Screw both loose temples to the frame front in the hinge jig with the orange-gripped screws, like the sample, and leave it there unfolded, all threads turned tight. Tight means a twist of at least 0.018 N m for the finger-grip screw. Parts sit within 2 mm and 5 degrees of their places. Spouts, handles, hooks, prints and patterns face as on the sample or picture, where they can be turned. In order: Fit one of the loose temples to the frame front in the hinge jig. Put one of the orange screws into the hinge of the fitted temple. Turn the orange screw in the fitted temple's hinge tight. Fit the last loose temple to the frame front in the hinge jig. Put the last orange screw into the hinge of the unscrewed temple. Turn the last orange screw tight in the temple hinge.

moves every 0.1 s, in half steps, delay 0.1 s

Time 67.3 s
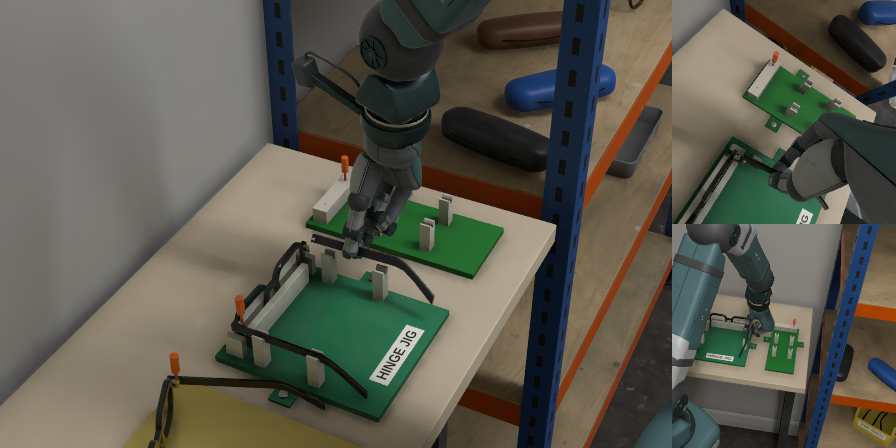C538 R498678470457580458548559565000t515541624i517555625m506545563e551554428

R501510498496508498500
R502512501496508498500
R502510501
R500506500
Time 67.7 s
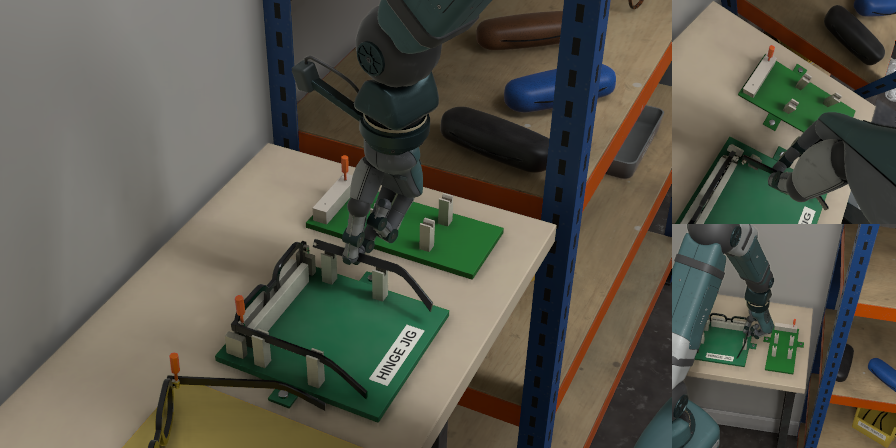C538 R499680470456580459552560561000t515541624i517555625m506545563e550555429

R500502500500500500500
hold
Rt502508497
hold
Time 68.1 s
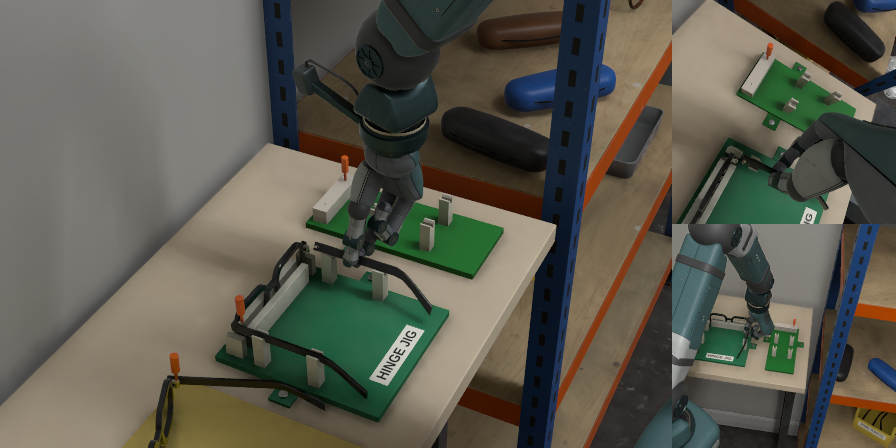C538 R498680470456580459553560560000t515541624i517555625m506545563e550555429

Rt502506498i501493498
Rt500502499i500498499
Rt500499500i500501500
Rt500497500i500503500
